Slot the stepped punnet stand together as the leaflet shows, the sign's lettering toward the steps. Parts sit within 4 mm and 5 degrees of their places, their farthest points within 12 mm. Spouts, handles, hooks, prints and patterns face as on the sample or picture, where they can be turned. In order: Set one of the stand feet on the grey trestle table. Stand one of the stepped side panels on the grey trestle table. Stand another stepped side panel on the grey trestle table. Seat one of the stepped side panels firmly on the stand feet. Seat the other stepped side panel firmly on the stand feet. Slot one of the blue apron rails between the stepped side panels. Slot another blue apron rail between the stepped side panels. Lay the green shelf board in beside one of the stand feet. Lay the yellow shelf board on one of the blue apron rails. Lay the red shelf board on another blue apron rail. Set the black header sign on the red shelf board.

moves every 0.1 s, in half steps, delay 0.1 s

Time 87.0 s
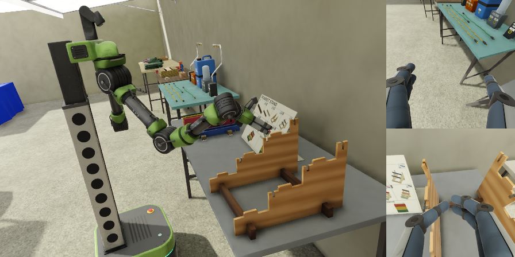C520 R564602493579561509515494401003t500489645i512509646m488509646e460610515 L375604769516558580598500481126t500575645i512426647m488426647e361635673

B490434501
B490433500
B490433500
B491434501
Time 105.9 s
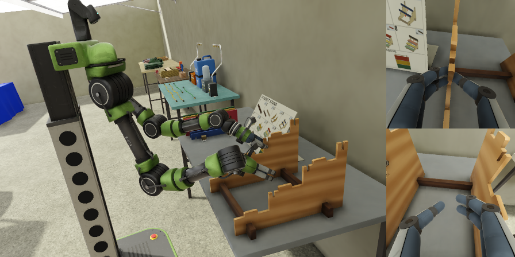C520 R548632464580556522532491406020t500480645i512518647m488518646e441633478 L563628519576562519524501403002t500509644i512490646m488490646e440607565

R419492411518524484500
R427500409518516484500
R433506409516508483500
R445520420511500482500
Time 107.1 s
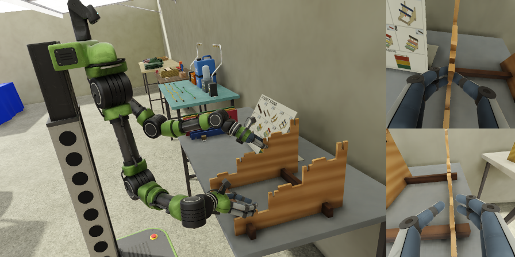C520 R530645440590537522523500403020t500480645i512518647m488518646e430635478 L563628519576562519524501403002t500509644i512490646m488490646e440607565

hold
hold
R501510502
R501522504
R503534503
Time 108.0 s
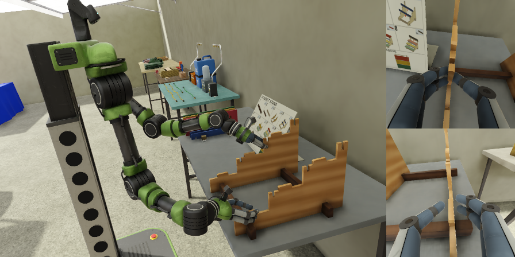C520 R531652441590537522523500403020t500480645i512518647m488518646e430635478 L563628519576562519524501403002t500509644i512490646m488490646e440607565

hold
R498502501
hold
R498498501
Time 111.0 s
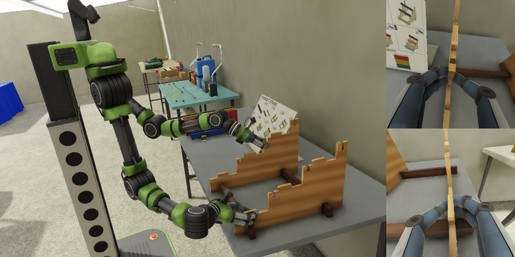C520 R531654441590538521523500403002t500491644i512510646m488510646e430635479 L563628520576562518524500403003t500510644i512490646m488490646e440607565

R497496497 L498498507
L498498509498500501500
hold
hold
hold
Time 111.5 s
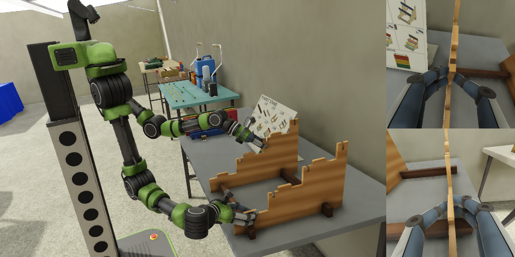C520 R531654441590538521523500403002t500491644i512510646m488510646e430635478 L563628520576563518524499403002t500510644i512490645m488490646e440608565

hold
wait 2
R497496497 L502498506
R496496495
hold
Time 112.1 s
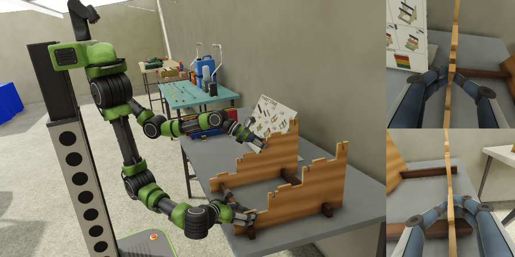C520 R531654441590538521523500403002t500490644i512510646m488510646e430635478 L563628520576563518524499403002t500510644i512490645m488490646e440608565

hold
hold
R494496495 L502498506502500499500
hold
hold
R496496495
L502498508
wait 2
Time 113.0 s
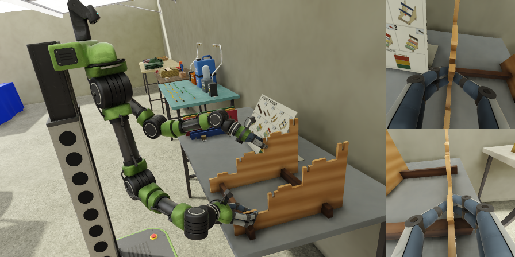C520 R531654440590538522523500403002t500490644i512510646m488509646e430635478 L563628520576563518523500403002t500510644i512490645m488491646e440607565

R494496493 L504498507502498499500
L504498505504498501500
hold
R496496493
L502498506
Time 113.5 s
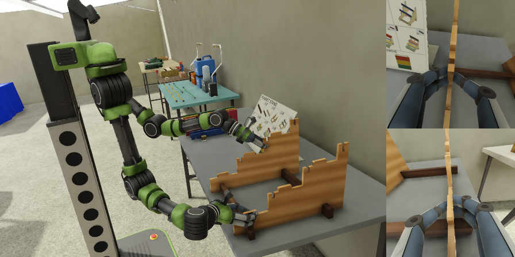C520 R531654440590538522523500403002t500490644i512510646m488509646e430635478 L563628520575563519524501403002t500510644i512490646m488491646e440607565

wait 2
R496496495 L503498503504500499500
R496496493 L504498501506500500500
hold
L502498501504500501500
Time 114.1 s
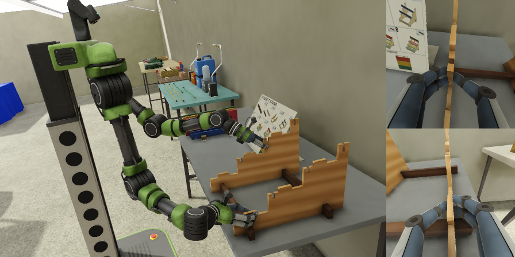C520 R531654439590538521523500403002t500490644i512510646m488509646e430635478 L564628520575562521524503403002t500510644i512490646m488491646e441606564

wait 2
L499498502
R498496501
L498498501
hold
R496496501500500500500
hold
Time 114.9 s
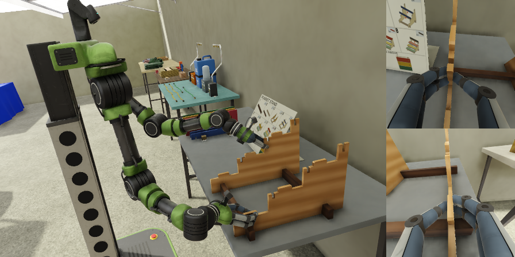C520 R531654439590538521523500403002t500490644i512510646m488509646e430635478 L564628520575562521524504403002t500510644i512490646m488491646e441605564

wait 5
R496496501
hold
hold
R499496502 L498498501
R499496504 L498498499
hold
hold
hold
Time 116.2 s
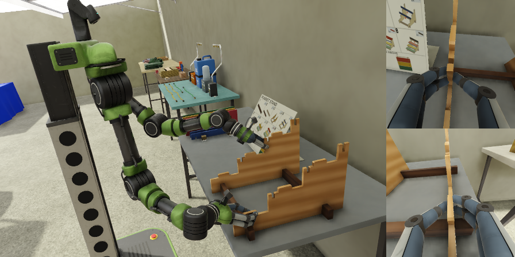C520 R531654439590538521523500403002t500490644i512510646m488509646e430635478 L564629519575562521524504403002t500510644i512490646m488491646e441605564

R499496504 L495498497
R500496506 L494498495
hold
hold
hold
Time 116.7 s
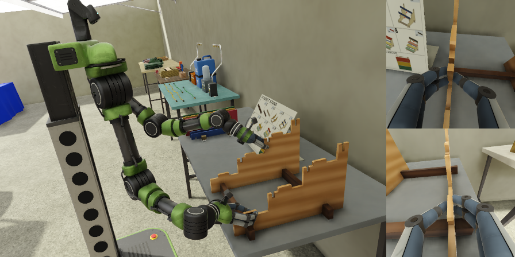C520 R531654440590538521523500403002t500490644i512510646m488510646e430635478 L564628519575562521524504403002t500510644i512490646m488491646e441605563

hold
Rt500521489i500482492m500483493 L498498501t500481490i500519491m500518491
Rt500507497i500494498m500494498 L499498502t500493497i500507497m500506497
Rt500499500i500501500m500501500 Lt500501500i500499500m500499500
Rt500498500i500502500m500502500 Lt500502500i500498500m500498500
Rt500497500i500503500m500503500 Lt500503500i500497500m500497500
Rt500496500i500504500m500504500 Lt500504500i500496500m500496500
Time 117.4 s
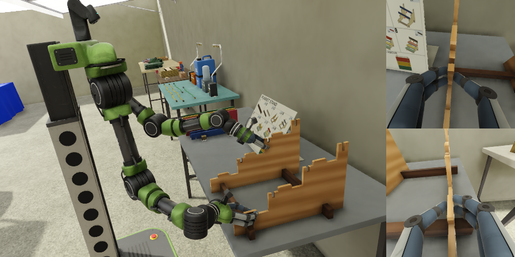C520 R531654440590538521523500403007t500487645i512512647m488512646e430635478 L564628519575562521524505403007t500512645i512488646m488488646e441605563

Rt500495501i500505500m500505500 Lt500505500i500496500m500496500
Lt500505500m500496500
Li500498500
Lt500501501
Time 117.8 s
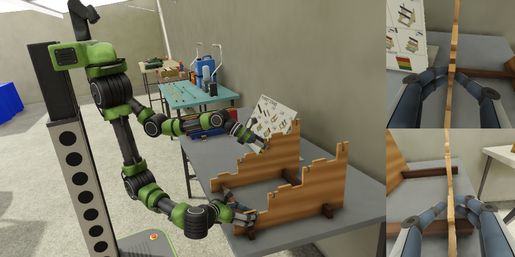C520 R531654440590538521523500403017t500483645i512517647m488517646e430635478 L564629519575562521524505403017t500518645i512484646m488484646e441605563

Rt500499500 Lm500499501
hold
Li500499500
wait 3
L488490502496500499500
L478482502493502498500
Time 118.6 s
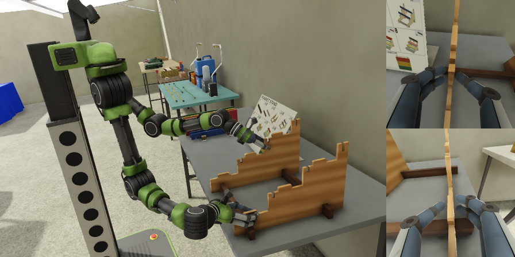C520 R531654440590538521523500403018t500482645i512517647m488517647e430635478 L563628519575562521524503403019t500518646i512482646m488482647e441605564

R498498501 L466474506489502497500
L459470508486502496500
L451468519484500496500
L443470534482500497500
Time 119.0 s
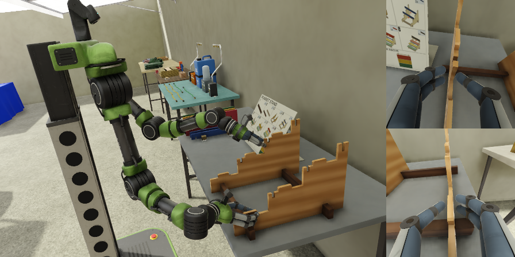C520 R531654440590538521523500403018t500482645i512517647m488517647e430635478 L558624520577562516523497403019t500518646i512482646m488482647e436611566

L433476564483496499500
L427482591485494498500
L427490614487492500500
L428496624492492500500
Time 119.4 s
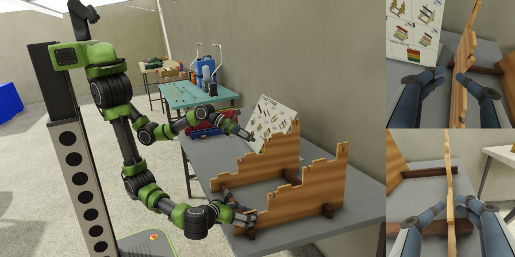C520 R531654440590538521523500403018t500482645i512517647m488517647e430635478 L547621532577563512525487404019t500518646i512482646m488483647e426621575

L430500628494492502500
L430504629497492503500
L430504628
L430504628499494502500
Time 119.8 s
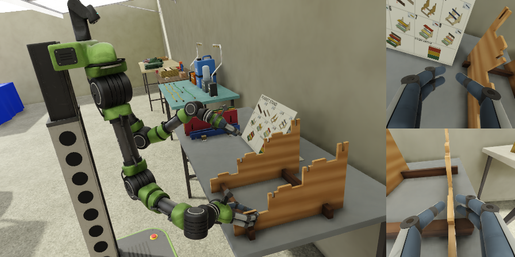C520 R531654440590538521523500403018t500482645i512517647m488517647e430635478 L535621553576564513529485405019t500518646i512482646m488483647e415629585

L429504626501494502500
L427506626501494504500
L425506625501494504500
L422506623501496504500
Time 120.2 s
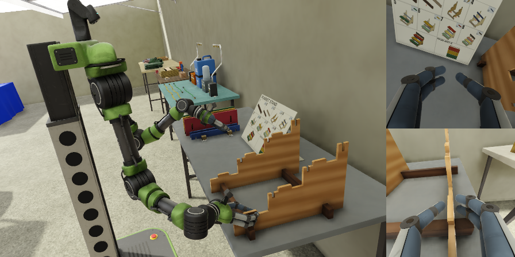C520 R531654440590538521523500403018t500482645i512517647m488517647e430635478 L523622574574565515532485406019t500518646i512482646m488483647e403633592

L421504620501496504500
L418504618501498504500
L417502619501498504500
L414502618501498504500
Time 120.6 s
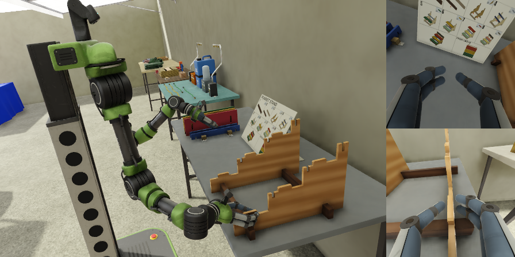C520 R531654440590538521523500403018t500482645i512517647m488517647e430635478 L509623596573567516533486407019t500518646i512482646m488483647e392636596

L414502618
L413502616501496502500
L413502616499494502500
L413502614498492501500
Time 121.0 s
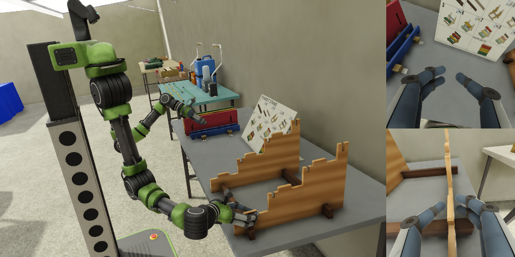C520 R531654440590538521523500403018t500482645i512517647m488517647e430635478 L496624613572568517534486407019t500518646i512482646m488483647e382636597

L413500616498490501500
L413500616498488499500
L413500616498484499500
L413500616498482499500
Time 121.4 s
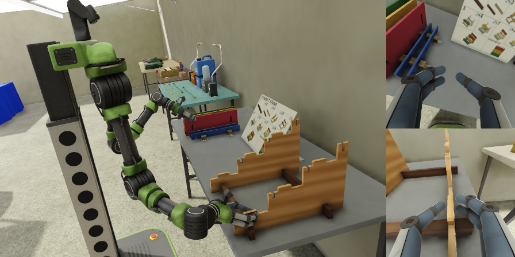C520 R531654440590538521523500403018t500482645i512517647m488517647e430635478 L480624634571567520541484410019t500518646i512482646m488483647e377636594

L413498616500478500500
L413498616500476500500
L411496614500474500500
L410496612500472500500
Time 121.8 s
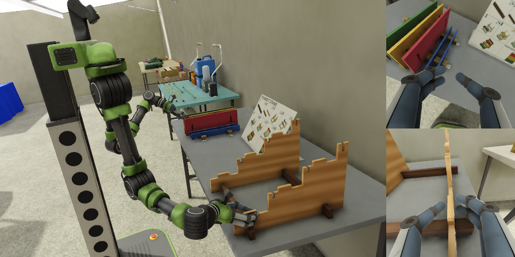C520 R531654440590538521523500403018t500482645i512517647m488517647e430635478 L468623650569567528550483415019t500518646i512482646m488483647e377636593

L408494611502470499500
L407492609502468501500
L403490608502466501500
L402488604505464503500
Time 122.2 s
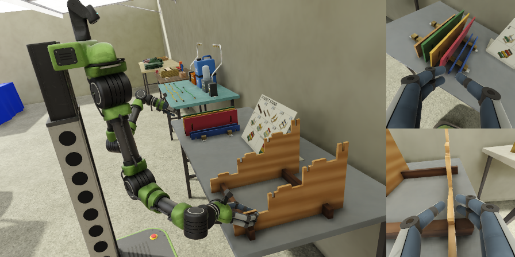C520 R531654440590538521523500403018t500482645i512517647m488517647e430635478 L452622669563567539564484425019t500518646i512482646m488483647e378636595

L399484601505464503500
L395482596507464502500
L392480593507464502500
L391478589507464504500
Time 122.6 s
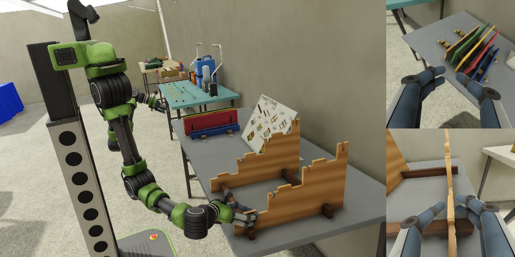C520 R531654440590538521523500403018t500482645i512517647m488517647e430635478 L435620685554566553578486438019t500518646i512482646m488483647e379636598

L390474585508464506500
L386470580510464505500
L384466574510464505500
L383464568512464505500
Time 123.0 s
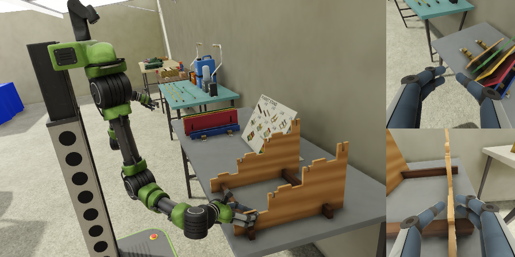C520 R531654440590538521523500403018t500482645i512517647m488517647e430635478 L414614700538564567590492457019t500518646i512482646m488483647e379636604

L383460564512466507500
L387462557512468507500
L401464546512472505500
L419468535510476505500
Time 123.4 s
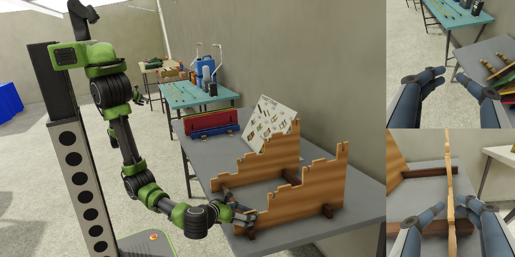C520 R531654440590538521523500403018t500482645i512517647m488517647e430635478 L398609709525560576596497471019t500518646i512482646m488483647e376635611

L433472526507480504500
L446476520507484504500
L462484513
hold
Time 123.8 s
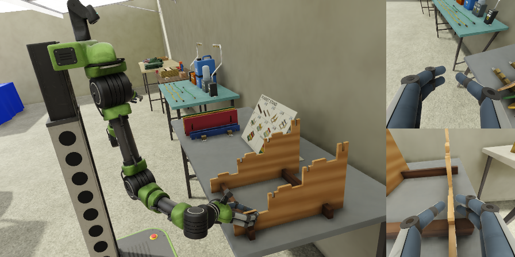C520 R531654440590538521523500403018t500482645i512517647m488517647e430635478 L388605713516558580598500480019t500518646i512482646m488483647e375635614

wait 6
L499500498
hold
hold
hold
R496484499
